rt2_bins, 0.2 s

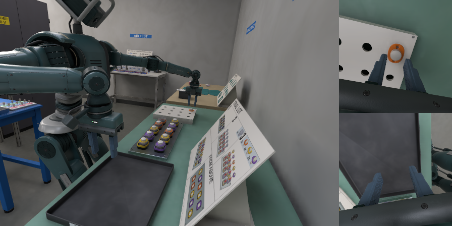R 282 -395 131, 2 11 -99, -98 21 0, 50. L 609 394 81, -1 0 -100, 98 -21 -1, 32. Base. Camera 468 -856 414, -1 95 -31, 100 3 7

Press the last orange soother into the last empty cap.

0 128 128 128 128 128 128 138 128 128 128 128 128 128 181 128 128 128
